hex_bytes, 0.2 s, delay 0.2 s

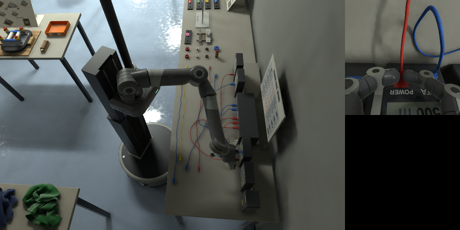R 264 1455 525, 42 91 2, 7 -5 100, 4, tips 0 -17 158, 30 124 157, 0 11 160, -30 122 160. Base. Camera 1507, -7 86 51, 100 8 0

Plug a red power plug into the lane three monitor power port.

8548187FF77C75A763F438007CB80E8007F381980084B81B8007F380E800800800
